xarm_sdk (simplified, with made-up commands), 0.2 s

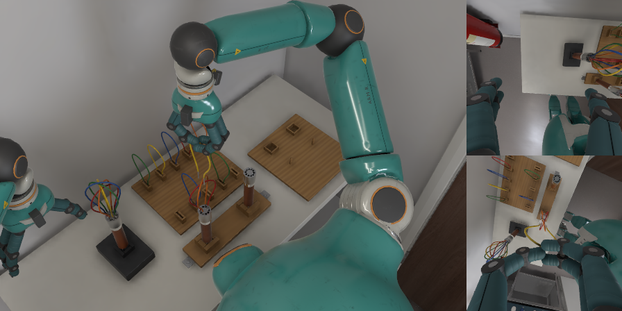R 346 -95 421, -1 4 -100, -93 -36 -1, 0, tips 0 -7 129, 12 4 130, -12 3 130. L 430 209 352, 2 1 -100, 0 -100 -1, 126, tips 0 75 145, 12 -74 147, -12 -74 147. Base. Camera -105 275 1155, 42 -43 -80, -72 -70 0
right.set_servo_cartesian([346.0, -94.7, 420.7, -179.6, 2.5, -68.8])
right.set_gripper_position(0)
right.move_thumb(0.0, -7.0, 129.1)
right.move_index(11.5, 3.8, 130.3)
right.move_middle(-11.5, 2.9, 130.1)
left.set_servo_cartesian([430.1, 208.8, 351.9, -179.5, -0.9, 0.0])
left.set_gripper_position(850)
left.move_thumb(0.0, 75.1, 145.4)
left.move_index(11.5, -74.0, 146.6)
left.move_middle(-11.5, -74.0, 146.6)
base.move(0.0, 0.0, 0.0)

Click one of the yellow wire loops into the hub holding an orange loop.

right.set_servo_cartesian([346.1, -94.7, 398.7, -179.6, 2.5, -71.8])
right.move_thumb(0.0, -6.0, 128.8)
right.move_index(11.5, 2.2, 129.3)
right.move_middle(-11.5, 2.0, 129.3)
left.set_servo_cartesian([430.1, 209.0, 351.8, -179.5, -0.9, 0.0])
base.move(-0.1, -0.2, 0.0)
